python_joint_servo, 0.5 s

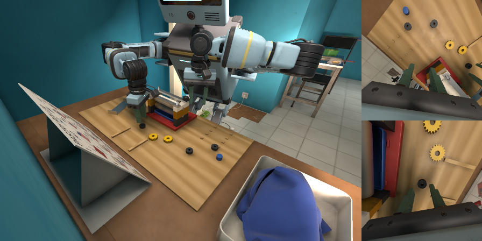R joints 129 20 -91 89 -86 90 -38, 547 -61 65, -1 0 -100, 96 30 -1, 39. L joints 144 40 -90 115 -72 95 -80, 451 157 165, 0 0 -100, 42 -91 0, 39. Torso joints 266. Base. Camera 1002 401 470, -72 -42 -55, -51 86 2
right.servo_j([2.259, 0.344, -1.592, 1.550, -1.504, 1.579, -0.665])
right.gripper.move(0.039)
left.servo_j([2.521, 0.705, -1.571, 2.006, -1.254, 1.657, -1.391])
left.gripper.move(0.039)
torso.move(0.266)
base.move(0.000, 0.000, 0.000)

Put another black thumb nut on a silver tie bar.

right.servo_j([2.259, 0.344, -1.591, 1.551, -1.504, 1.578, -0.668])
left.servo_j([2.531, 0.787, -1.655, 1.990, -1.288, 1.616, -0.889])
